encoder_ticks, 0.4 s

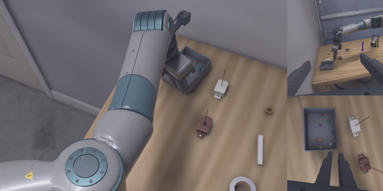R joints 86 25 -93 76 -105 77 40, 780 -163 68, 26 -3 -97, 21 -97 9, 15. L joints 31 35 20 131 -83 86 -8, 518 240 357, 49 -85 -21, -87 -50 2, 128. Torso joints 744. Camera 490 -593 864, 21 48 -85, 88 -48 -6
3032,2335,990,2908,849,2922,2503,15,2398,2443,2272,3536,1098,3029,1959,128,744

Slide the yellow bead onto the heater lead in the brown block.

3026,2160,1017,2558,995,3020,2197,15,2398,2443,2272,3536,1099,3029,1959,128,744
